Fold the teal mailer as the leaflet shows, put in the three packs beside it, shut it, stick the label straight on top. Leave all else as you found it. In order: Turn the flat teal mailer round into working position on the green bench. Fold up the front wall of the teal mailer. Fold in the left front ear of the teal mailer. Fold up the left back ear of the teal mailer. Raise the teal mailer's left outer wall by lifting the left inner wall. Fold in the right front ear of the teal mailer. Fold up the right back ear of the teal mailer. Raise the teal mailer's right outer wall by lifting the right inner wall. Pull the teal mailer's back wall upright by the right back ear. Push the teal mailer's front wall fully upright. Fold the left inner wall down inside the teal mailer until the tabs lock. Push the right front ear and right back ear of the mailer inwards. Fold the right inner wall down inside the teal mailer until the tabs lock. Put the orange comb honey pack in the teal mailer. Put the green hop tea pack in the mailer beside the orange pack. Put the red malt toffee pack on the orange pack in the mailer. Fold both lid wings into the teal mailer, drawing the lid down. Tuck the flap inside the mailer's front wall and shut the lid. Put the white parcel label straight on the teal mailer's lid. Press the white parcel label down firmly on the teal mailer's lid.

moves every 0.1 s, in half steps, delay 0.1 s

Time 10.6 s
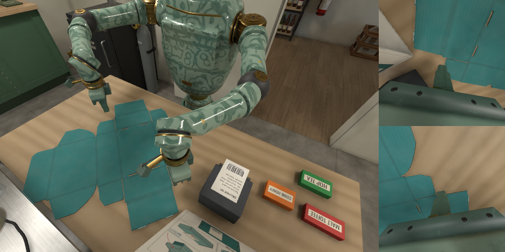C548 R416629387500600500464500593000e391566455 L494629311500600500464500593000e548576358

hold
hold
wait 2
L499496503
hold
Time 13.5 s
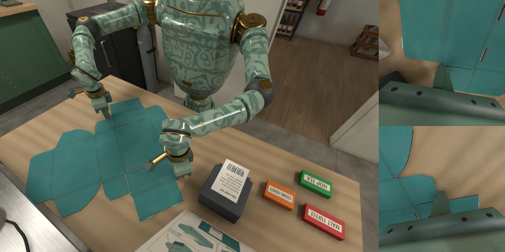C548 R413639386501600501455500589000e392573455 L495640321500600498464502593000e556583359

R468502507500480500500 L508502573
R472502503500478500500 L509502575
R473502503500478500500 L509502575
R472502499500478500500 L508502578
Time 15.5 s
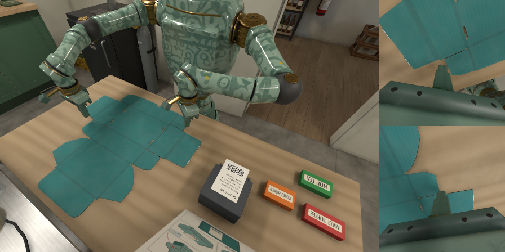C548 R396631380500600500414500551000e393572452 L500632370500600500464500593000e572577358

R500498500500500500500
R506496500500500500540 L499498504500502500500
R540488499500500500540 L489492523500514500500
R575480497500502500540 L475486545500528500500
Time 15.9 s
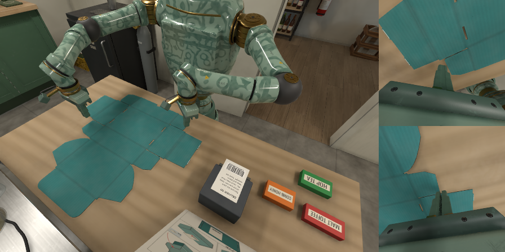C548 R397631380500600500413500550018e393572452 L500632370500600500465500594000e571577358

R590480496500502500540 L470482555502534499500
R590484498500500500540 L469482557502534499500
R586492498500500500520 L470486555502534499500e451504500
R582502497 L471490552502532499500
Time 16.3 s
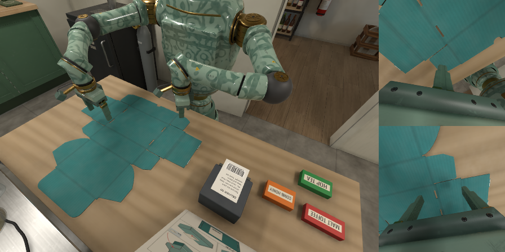C548 R415627379500600500414500550098e395569449 L494628380500600501487499599000e562576357

R582508497 L471494552502534499500
R574508500 L471496550501534502500
R545504501 L473502550501534502500
R515500501 L475506549502532499500
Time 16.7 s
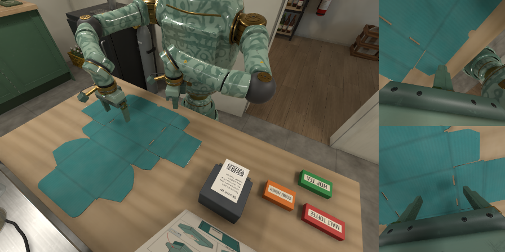C548 R432628379500600501414499551100e400569443 L488627391501600502513498599000e551577358

L474508547502532499500
L473508545503534501500
L473510545503534501500e455524518
L477508544500530500500e457522517
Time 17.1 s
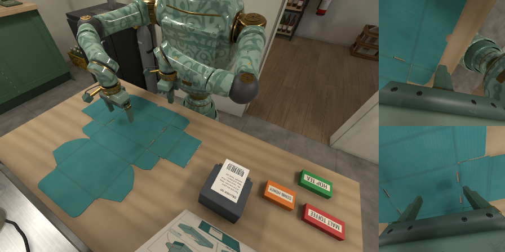C548 R434628379500600501414500551100e401569443 L482629402501600503538497592000e541579361

L486504528500518500500
hold
L501500502
hold
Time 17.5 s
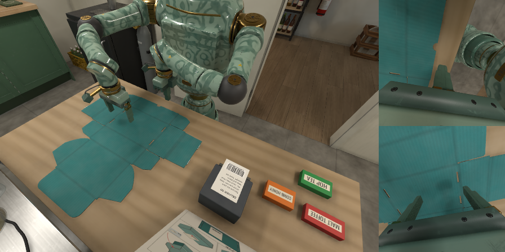C548 R434628379500600501414500551100e401569443 L478630408502600503551496586000e534582363

hold
hold
R505516496 L503520501
R511532494 L504540501
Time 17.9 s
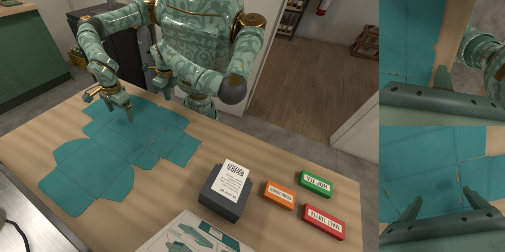C548 R434628379500600501414500551100e401569443 L478630408502600503551496586000e534582363

R511536494 L504540499
R507532495 L502532499
R504526501498500501500 L501526502
R503520501 L501522502
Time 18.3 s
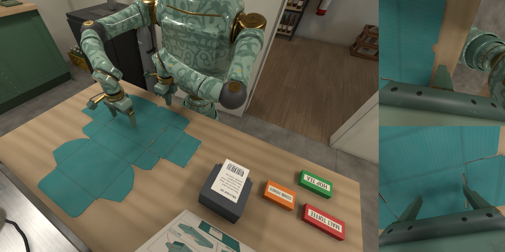C548 R436636377500600501414500551100e403573441 L479638408502600503551496586000e536589365

R500516500 L501512502
R501516502
R501514502
R501514502
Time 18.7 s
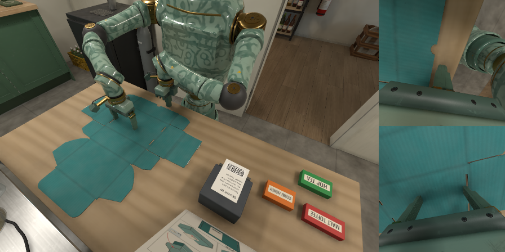C548 R436638377501600499414501551099e403575442 L479640408502600502551497586000e537590365

hold
hold
R501518502504500505500 L497504497
R501522502506500506500 L494502489
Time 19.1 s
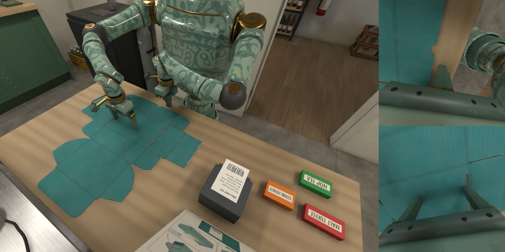C548 R436638377501600499414502551099e403576442 L479640408502600502551497586000e536590365

R499524503506500506500 L490500482
L488500479
L491500486
hold
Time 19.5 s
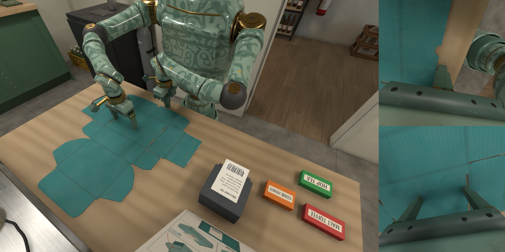C548 R436638377501600499414502551099e403576442 L477640405502600503551496586000e537590365

hold
L495500493
L495500491e503510503
Le503510503
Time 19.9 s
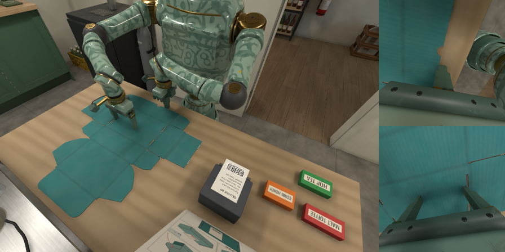C548 R436638377501600499414502551099e403576442 L477640405502600503551496586000e537590365

hold
hold
L497496492
L498490494
L497482492
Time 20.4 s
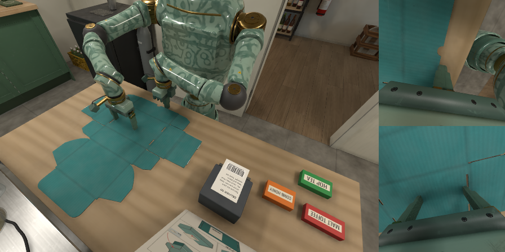C548 R436638377501600499414502551099e403576442 L477640405503600504551496586000e537591365

L495474491
L494466487
L490460482499500503500
L485458474500500506500
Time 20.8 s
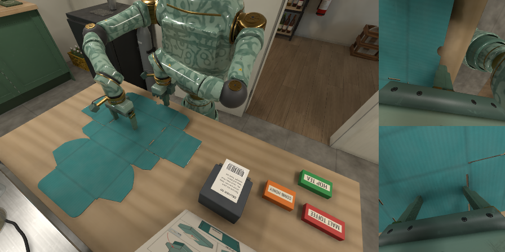C548 R436638377501600499414502551099e403576442 L477635404503600504551496586000e536587364

L480456467503500509500
L477460457504500511500
L473468452504500511500
L470478449504498511500
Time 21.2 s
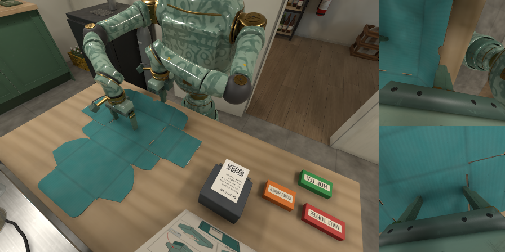C548 R436638377501600499414502551099e403576442 L474626399498600507551495586000e538582362

L468488445505498513500e513518500
L468500443504500511500e510528503
L470506445503500509500
L472514448
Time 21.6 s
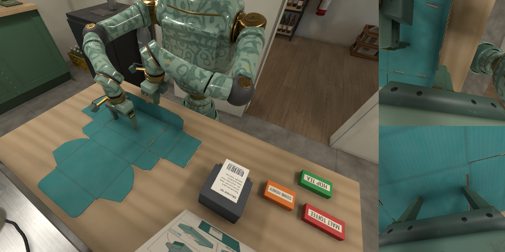C548 R436638377501600499414502551099e403576442 L468622389490599511551496586000e540584362

L474518454499500504500
L483514470
hold
hold
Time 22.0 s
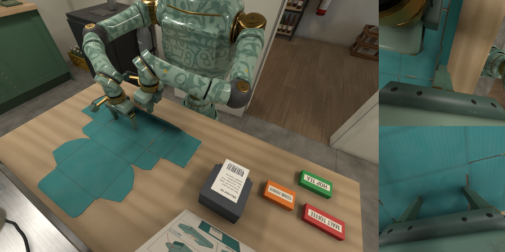C548 R436638377501600499414502551099e403576442 L463625381487598512551496586000e539587363

hold
L514476493499500498500
L534454495497500497500
L563456506494500494500
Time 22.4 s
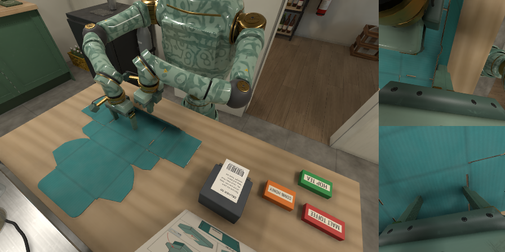C548 R436638377501600499414502551099e403576442 L464623380487599512551496586000e540585362

L587470519492500488500
L601484518489500487500e564466484
L605500517489500487500
L601518516492500488500
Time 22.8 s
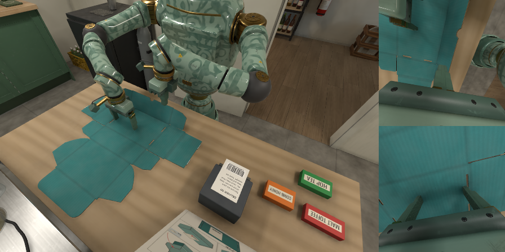C548 R436638377501600499414502551099e403576442 L481615383493600505551499586000e551576358

L586536515495500491500
L560562509498500494500
L536580500
L513574483499500498500e525560517
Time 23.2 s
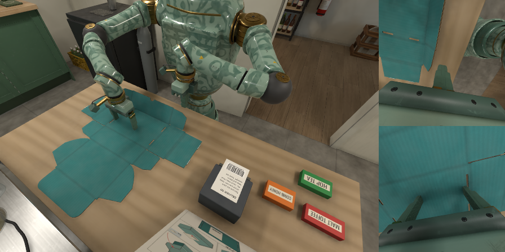C548 R436638377501600499414502551099e403576442 L499623386499600500551501586000e565579358

L496556465496500501500
L481532452493500505500
L471514440489500506500
L463502437484500510500
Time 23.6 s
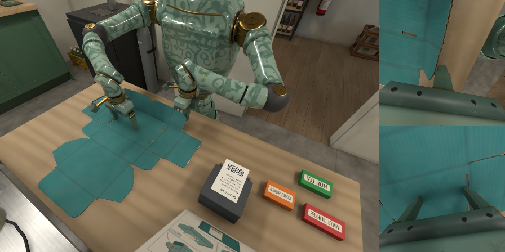C548 R436638377501600499414502551099e403576442 L499636380498600497551504586000e569589361

L457498443481500511500
L451488458477500514500
L447480474474500515500
L445476494477500514500e458506500
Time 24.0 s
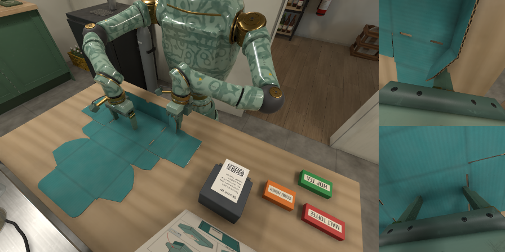C548 R436638377501600499414502551099e403576442 L490635368490598483550520584000e565590361

L444476509484498510500e447502499
L453480510491492505500
L466488499499484503500
L481494481507474502500
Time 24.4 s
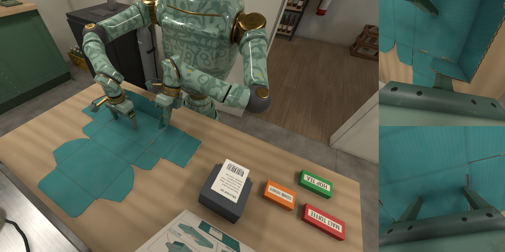C548 R436638377501600499414502551099e403576442 L479630369483594470546534582000e554590361

L490496465510468503500
L496498457508464504500
L499500454509464501500
L502502451509464501500
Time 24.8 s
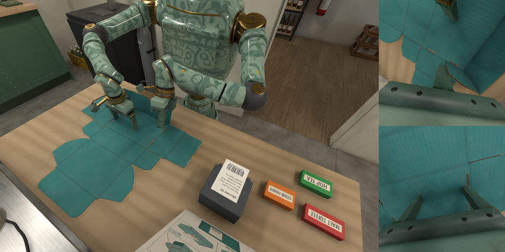C548 R436638377501600499414502551099e403576442 L476628363488595472525530592000e551587361

L506502449507464502500
L507502447507464502500
L505504447508464504500
L506504449510464503500
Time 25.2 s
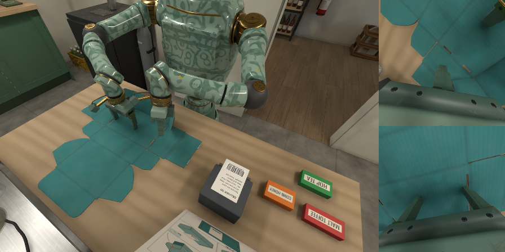C548 R436638377501600499414502551099e403576442 L477629352495597475499525597000e551585360

L506504449509464501500
L506504449507464502500e490500501
L506504449507464502500
L506504449507464502500
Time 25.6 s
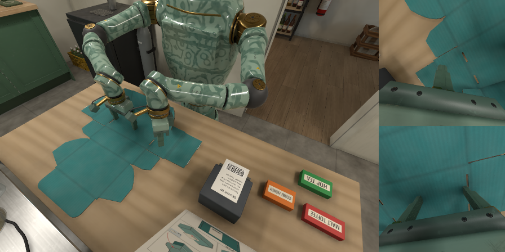C548 R436638377501600499414502551099e403576442 L478629341499598481471518594000e549584360

L506504449507464502500
L504506456507466502500
L503510465507466502500
L500516477507464502500
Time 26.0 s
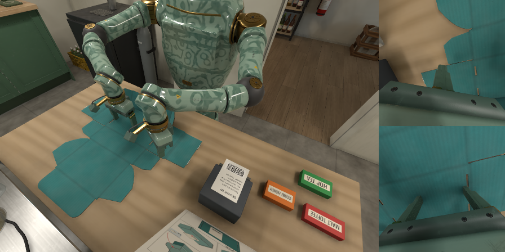C548 R436638377501600499414502551099e403576442 L479630331502599487446512584000e546582360

L501520489508464504500
L501522496508464504500
L501524497507464502500
L499526498507468502500
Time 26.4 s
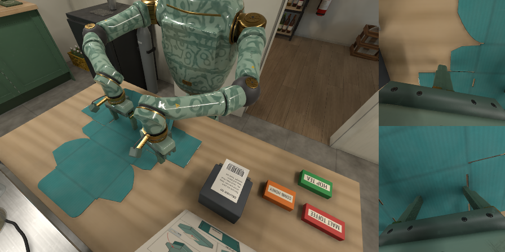C548 R436638377501600499414502551099e403576442 L480634328503600493425507566000e544583361

L499526498506476500500
L499524498504486501500
L499522498
L499514498
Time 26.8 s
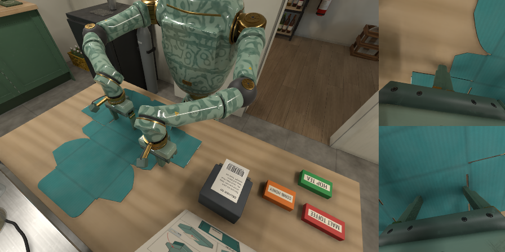C548 R436638377501600499414502551099e403576442 L480639328503600498414504551000e542584362

hold
hold
L494504502
L489502504
